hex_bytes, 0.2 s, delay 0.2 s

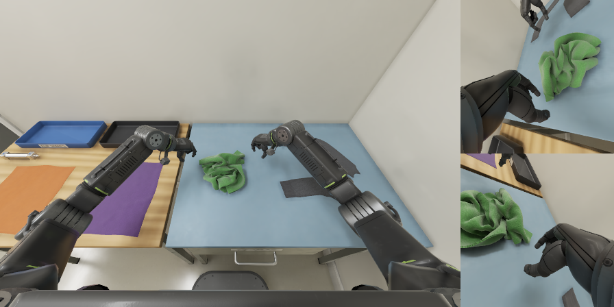R 121 543 456, 0 100 -1, -66 1 75, 24, tips 13 13 105, 13 63 105, 6 36 63, -9 33 56, -18 32 50. L -175 543 431, -5 99 9, -83 1 -55, 21, tips 13 -14 105, 13 -60 106, 5 -37 63, -8 -34 56, -18 -33 50. Base. Head 0 50. Camera 835, 0 77 64, 100 0 0

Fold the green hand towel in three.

7F09CE87D7F080174CBF18058288007F981480480080080080080080080080080076D7058978147B394FDCE8067967EF8058217F7800800800800800800800800800800800800800800
